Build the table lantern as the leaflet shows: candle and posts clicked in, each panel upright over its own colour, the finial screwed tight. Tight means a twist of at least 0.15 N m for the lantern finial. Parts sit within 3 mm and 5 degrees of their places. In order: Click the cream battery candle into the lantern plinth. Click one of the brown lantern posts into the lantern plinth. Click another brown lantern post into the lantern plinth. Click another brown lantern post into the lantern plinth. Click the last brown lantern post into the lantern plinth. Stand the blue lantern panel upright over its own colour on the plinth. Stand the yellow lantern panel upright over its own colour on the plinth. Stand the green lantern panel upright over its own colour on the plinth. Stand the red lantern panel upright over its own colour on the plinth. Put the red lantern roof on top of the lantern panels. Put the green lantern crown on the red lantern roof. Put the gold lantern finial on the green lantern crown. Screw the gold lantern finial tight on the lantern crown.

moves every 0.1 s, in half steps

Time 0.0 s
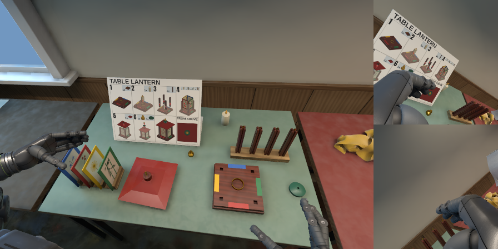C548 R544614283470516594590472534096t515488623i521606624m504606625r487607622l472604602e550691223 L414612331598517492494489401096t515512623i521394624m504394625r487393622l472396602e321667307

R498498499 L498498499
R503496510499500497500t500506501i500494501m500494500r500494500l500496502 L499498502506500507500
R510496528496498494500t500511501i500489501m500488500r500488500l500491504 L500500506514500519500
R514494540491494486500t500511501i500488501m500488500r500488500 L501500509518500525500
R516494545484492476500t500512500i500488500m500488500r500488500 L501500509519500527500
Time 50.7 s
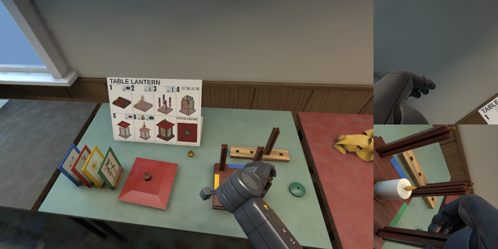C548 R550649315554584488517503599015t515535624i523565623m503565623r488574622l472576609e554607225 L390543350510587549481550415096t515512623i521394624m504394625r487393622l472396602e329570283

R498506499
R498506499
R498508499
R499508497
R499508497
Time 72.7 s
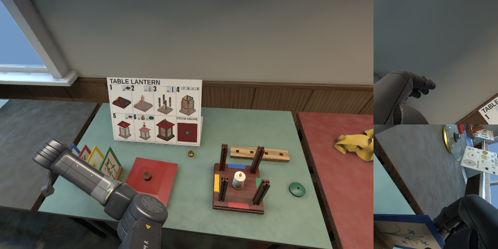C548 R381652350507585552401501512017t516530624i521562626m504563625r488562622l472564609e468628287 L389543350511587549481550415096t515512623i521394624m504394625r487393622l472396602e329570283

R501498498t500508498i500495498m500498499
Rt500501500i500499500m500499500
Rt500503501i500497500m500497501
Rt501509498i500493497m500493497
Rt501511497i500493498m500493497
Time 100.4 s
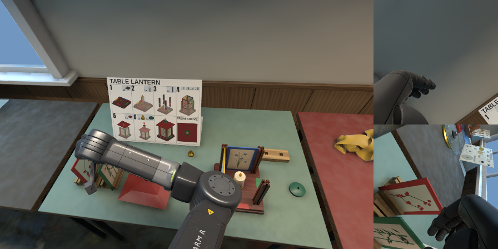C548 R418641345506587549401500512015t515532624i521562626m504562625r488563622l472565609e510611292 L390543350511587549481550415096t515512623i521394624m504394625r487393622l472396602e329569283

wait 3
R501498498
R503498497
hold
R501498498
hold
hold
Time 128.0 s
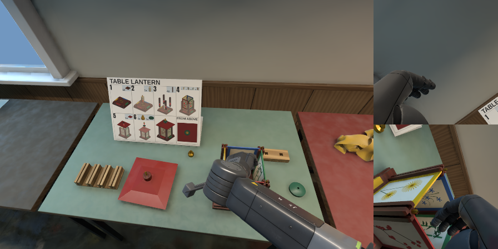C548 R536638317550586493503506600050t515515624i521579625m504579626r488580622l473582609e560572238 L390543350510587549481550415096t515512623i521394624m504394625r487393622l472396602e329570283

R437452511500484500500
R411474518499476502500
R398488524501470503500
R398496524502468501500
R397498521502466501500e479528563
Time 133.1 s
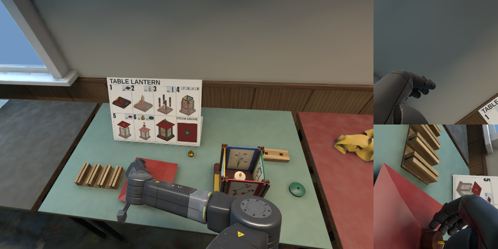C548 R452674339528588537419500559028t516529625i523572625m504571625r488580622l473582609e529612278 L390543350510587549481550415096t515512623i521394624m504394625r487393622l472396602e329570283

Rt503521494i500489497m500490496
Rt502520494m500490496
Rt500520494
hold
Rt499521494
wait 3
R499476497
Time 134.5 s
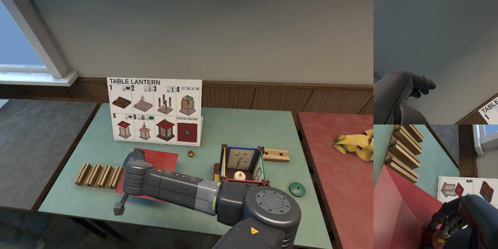C548 R456655338527589538419500558024t516532625i524570625m503571624r488580622l473582609e535602278 L390543350511587549481550415096t515512623i521394624m504394625r487393622l472396602e329570283

R546394493
R546396493500498500500
R548396493501496498500
R551398492
R556404490500498500500
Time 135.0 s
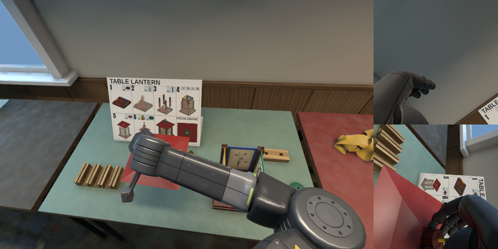C548 R469628337527588539417500556024t516532625i524570625m503571624r488580622l473582609e546587271 L390543350510587549481550415096t515512623i521394624m504394625r487393622l472396602e329570283

R564408491500498500500
R579422491500498500500
R592440490500498500500
R602464487500498500500
R605480486500498500500
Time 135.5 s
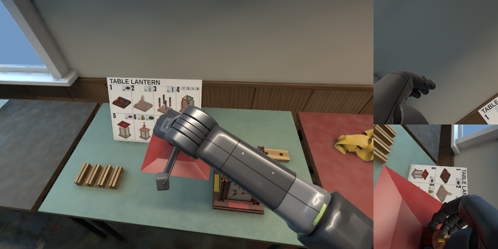C548 R492611335525588539416500554024t516532625i524570625m503571624r488580622l473582609e557576251 L390543350511587549481550415096t515512623i521394624m504394625r487393622l472396602e329570283

R608490487501498498500
R608494487501498498500
R608496487500498500500
R608496487500498500500e507488440
R600500488501498498500
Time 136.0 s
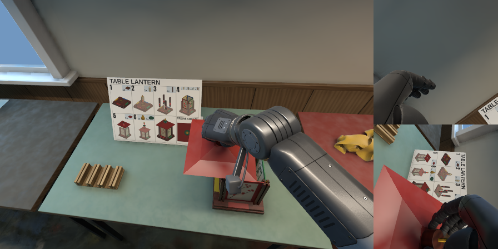C548 R522610332525588540415500553024t516532625i524570625m503571624r488580622l473582609e560570231 L390543350510587549481550415096t515512623i521394624m504394625r487393622l472396602e329570283

R589506488501498498500
R566522490
R543534494
R519536495
R503528497
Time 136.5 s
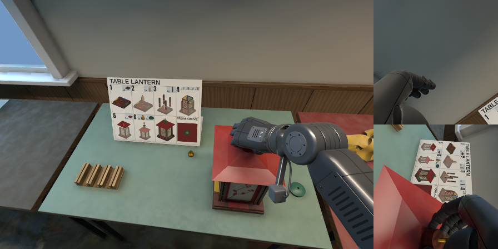C548 R538617331525588540414500552024t516532625i524570625m503571624r488580622l473582609e561569225 L390543350510587549481550415096t515512623i521394624m504394625r487393622l472396602e329570283

R496514499
R496502499
hold
hold
hold
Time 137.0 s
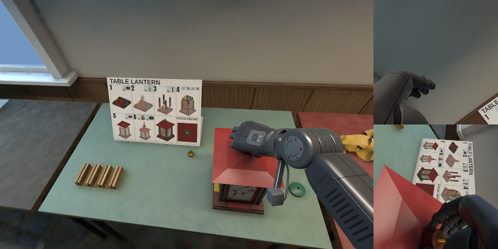C548 R538619331525588540414501552024t516532625i524570625m503571624r488580622l473582609e561569225 L390543350510587549481550415096t515512623i521394624m504394625r487393622l472396602e329570283

hold
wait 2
R496496499496498500500
R499496497488498504500
R501498498487498506500
R500504500
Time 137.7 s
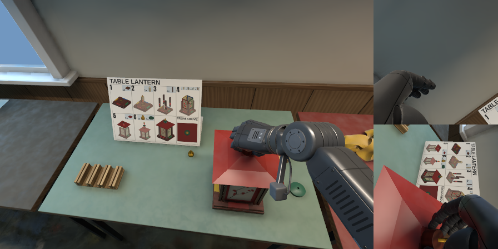C548 R538620330522591535414502551023t516532625i524570625m503571624r488580622l473582609e561570228 L390543350510587549481550415096t515512623i521394624m504394625r487393622l472396602e329570283

R498506499
R499506497
R498506495
R497504497
R499502497
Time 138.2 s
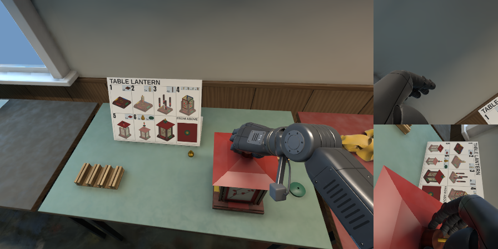C548 R538623330522591534414502550024t516532625i524570625m503571624r488580622l473582609e561570228 L390543350510587549481550415096t515512623i521394624m504394625r487393622l472396602e329570283

R498504499
R497504497
R497504497
R499504497
R498502499
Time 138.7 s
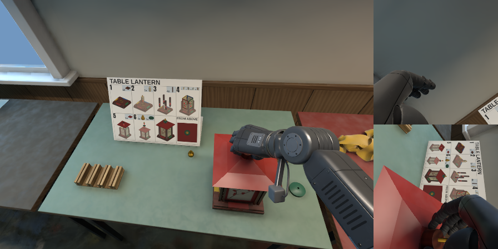C548 R539625330522591534414502550023t516532625i524570625m503571624r488580622l473582609e561570229 L390543350510587549481550415096t515512623i521394624m504394625r487393622l472396602e329570283

R496502499
R496502499
R497502497
R497504497
R498496499
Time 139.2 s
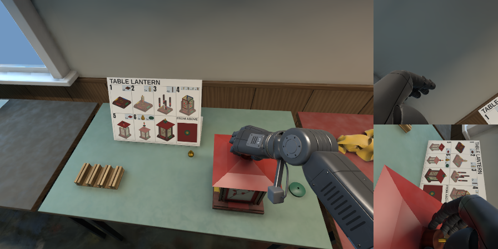C548 R538625331522591534414502551023t515532625i524570625m503571624r488580622l473582609e561570229 L390543350510587549481550415096t515512623i521394624m504394625r487393622l472396602e329570283

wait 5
R497498497t500514496i499494499m501493498
Rt500504499i500498499m500498499
Rt500499500i500501500m500501500r500501500l500501500
Rt500499500i500501500m500501500r500502500l500502500
Rt500498500i500502500m500502500r500503500l500503500
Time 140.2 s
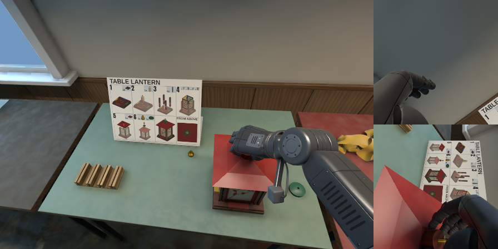C548 R538625330522591534414502550027t515529625i524571625m502572624r487581622l472584609e561570229 L390543350510587549481550415096t515512623i521394624m504394625r487393622l472396602e329570283

Rt500498500i500503500m500502500r500503500
Rt500492499i500507500m500507500r500506500l501503500
Rt500484500i499512501m501512501r500511500l501507499
Rt500480499i498517501m501516501r500514500l500511497
Rt500481500i498517501m501516501r500515500l499512495
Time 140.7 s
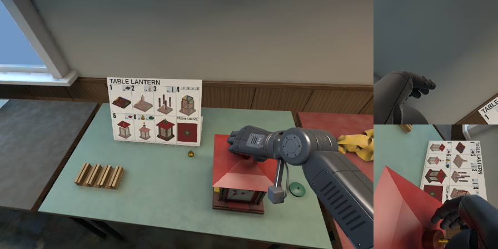C548 R538625330522591534414502550060t515512625i523587626m503587625r487595622l473594607e561570229 L390543350510587549481550415096t515512623i521394624m504394625r487393622l472396602e329570283

Ri498510500m501510500r500509500l499510496
Ri499502500m501503500r500502499l499505498
Ri499497500m500498500r500497499l500501500
Rm500496500r500496500l500497501
R496492499r500496500l500497502
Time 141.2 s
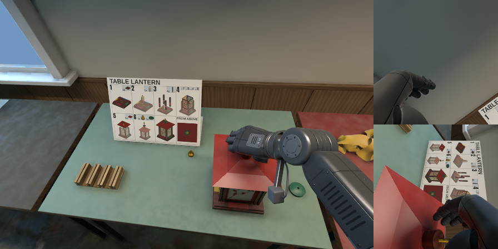C548 R538625330522591534414502550073t515503625i521591626m504591625r487598622l472598606e561570229 L390543350510587549481550415096t515512623i521394624m504394625r487393622l472396602e329570283

R494476493r500496500l500497501
R493456486r500496500l500498501
R491434479500502500500r500496500l500497501
R496428468499506502500r500496500l500496502
R521446448498514506500
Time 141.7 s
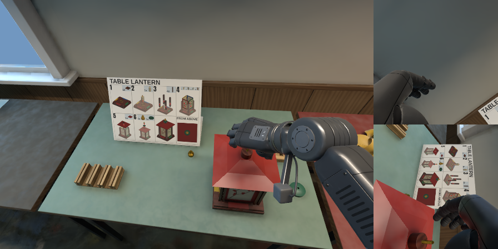C548 R538612325522592533415501553072t515503625i521591626m504590625r488592621l472594608e560568224 L390543350510587549481550415096t515512623i521394624m504394625r487393622l472396602e329570283

R549468436496524509500
R577486449496530511500
R590498474496532511500
R595510495493534512500
R590526508493534512500
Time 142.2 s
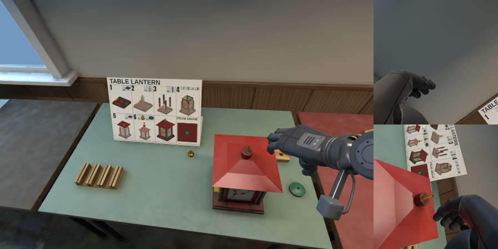C548 R560611316520595522434496575072t515503625i521591626m504590625r488591621l472592608e559565212 L390543350510587549481550416096t515512623i521394624m504394625r487393622l472396602e329570283

R578546514496534511500
R567562516496536511500
R557574519496536511500
R548580519496534511500
R542582519496534509500
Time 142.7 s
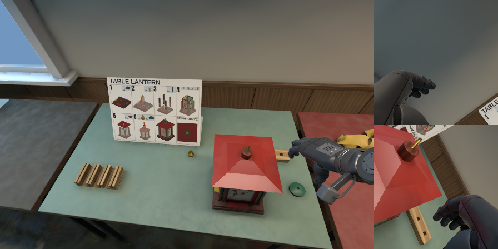C548 R577631321514598512462494592072t515503625i521591626m504590625r487591621l472592608e560567220 L390543350510587549481550415096t515512623i521394624m504394625r487393622l472396602e329570283

R542586519494534509500
R541586521496534511500
R539588520496534511500
R539588520496534511500
R538586517496534511500
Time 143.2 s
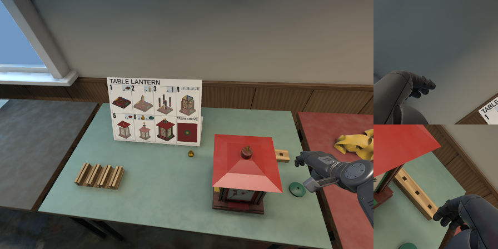C548 R589655326505600504494497600072t515503625i521591626m504590625r487591621l472592608e560573235 L390543350510587549481550415096t515512623i521394624m504394625r487393622l472396602e329570283

R535582516496530509500
R527576513498524506500
R518566509499516504500
R510554506499508502500
R504542501
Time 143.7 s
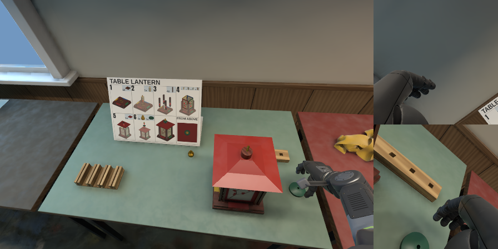C548 R595673329500600501510499599072t515503625i521591626m504590625r487591621l472592608e557583250 L390543350510587549481550415096t515512623i521394624m504394625r487393622l472396602e329570283

R500530500
R499514497
hold
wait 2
Rt500499500i500501500m500501500
Rt500496500i501505500m500503500r500491499l500498501
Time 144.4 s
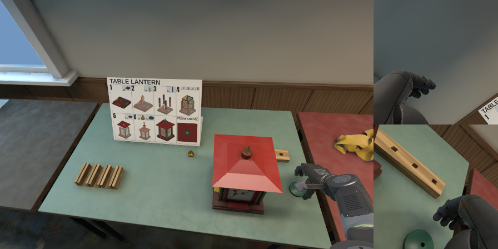C548 R595677329500600501510499599073t515503625i521591626m504590625r488591621l472592608e555587252 L390543350510587549481550415096t515512623i521394624m504394625r487393622l472396602e329570283

Rt500490500i502510500m501509501r500471490l503478502
Rt500487499i502512499m502513500r502454468l506453488
Rt500489498m502513500r503459454l507449462
Ri501505498r502479456l503471453
Rr501495475l500493464
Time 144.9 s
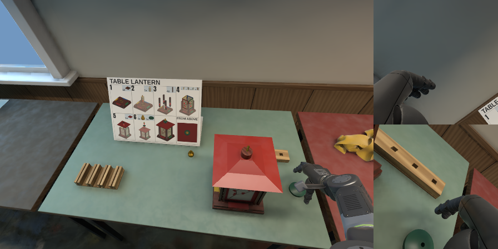C548 R595677329500600501510499599096t515489623i523604625m506606626r490540572l479537569e555587252 L390543350510587549481550415096t515512623i521394624m504394625r487393622l472396602e329570283

Rl499502484
hold
Rr500500499
Rr500500499l501500499
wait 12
Rt500507502i500493502m500497500
R498500499t500513502i500486502m500492500
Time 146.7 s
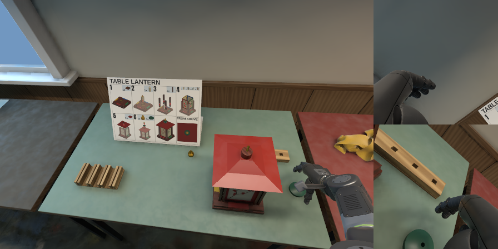C548 R595677329500600501510499599096t515489623i524605624m506606626r490540566l479539560e555587252 L390543350510587549481550415096t515512623i521394624m504394625r487393622l472396602e329570283

R498504499t500514501i500486501m500489500
R496506499i500495500m500489500
R498504499500502500500t500501500i500497500m500496500e496512499
R499504497t500501500m500495500e498514499
R499506497t500504500m500499500e497514503
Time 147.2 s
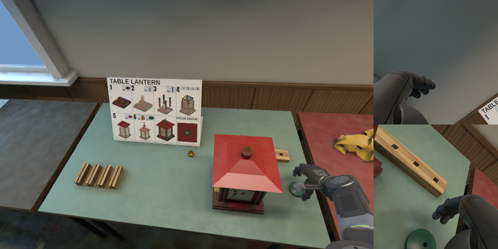C548 R595679329500600501511499599076t515501625i523591626m506594626r490540566l479539560e555589252 L390543350510587549481550415096t515512623i521394624m504394625r487393622l472396602e329570283

R496504499t500511500i500496500m500497500r500500498l500500498e497512501
R496506499t500500499i500500499r500500499l501500500
R496506499498500499500t500503500i500497500m500496500l500500499
R497506497t500495500i500502500m500499500r500500501l500500501
R499506497
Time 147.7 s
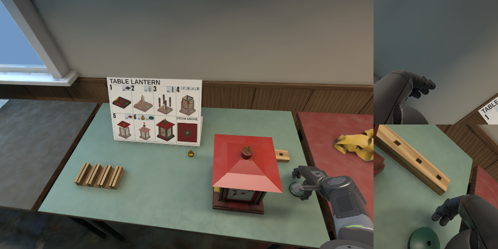C548 R595681329500600500511500599067t515507625i523588625m506589626r490540565l479539559e554591253 L390543350510587549481550415096t515512623i521394624m504394625r487393622l472396602e329570283

R499506497
R496506499
R496508499e495518502
R496508499e494520500
R499506497e495516502
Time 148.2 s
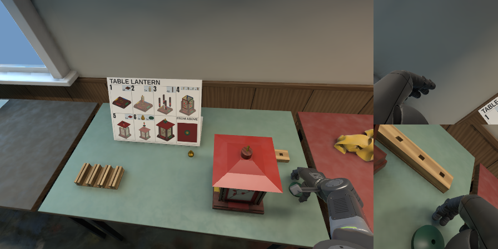C548 R594684329500600500511500599071t515504625i523590625m506590626r490540566l479539559e553595254 L390543350510587549481550415096t515512623i521394624m504394625r487393622l472396602e329570283

R499504497e496514500
hold
R497500497
R498500499
R499502497
